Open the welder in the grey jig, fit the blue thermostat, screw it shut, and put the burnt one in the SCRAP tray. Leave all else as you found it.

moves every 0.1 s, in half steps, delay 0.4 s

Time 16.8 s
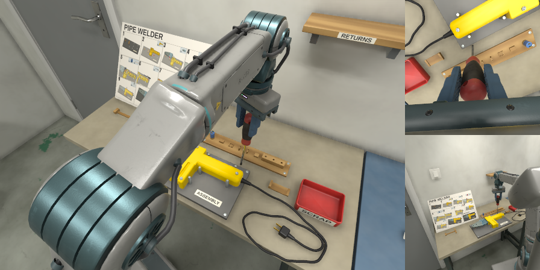C548 R525599344500600500453500588032e475551273

R500460500500598500500
R498468496500596500500
R494478492500594500500
R484492482498596499500
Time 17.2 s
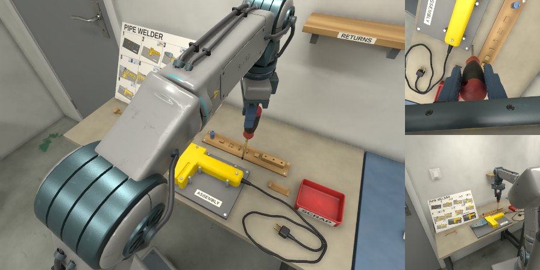C548 R525592345500600500513500599032e475552275

R479502475498598499500
R476506472500596500500
R479506472500592500500
R482506475500580500500
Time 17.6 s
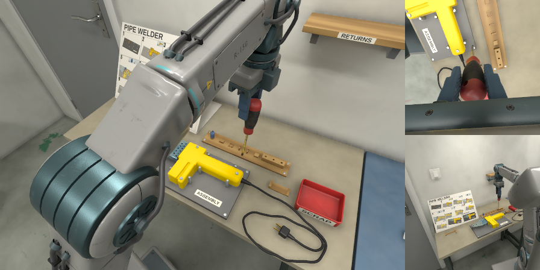C548 R523586343500600500578500563032e471551276

R484506479499568502500
R487504484500550500500
R492502491500536500500
R497500495498520499500
